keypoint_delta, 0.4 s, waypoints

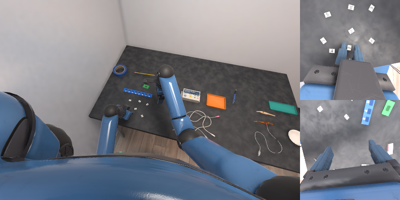R 56 688 426, -8 100 6, -8 -7 99, 94. L -131 777 347, 26 89 38, 83 0 -56, 20. Camera 819, 0 87 49, 100 0 0

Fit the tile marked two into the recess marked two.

R500500500 L507528509500501500500501500
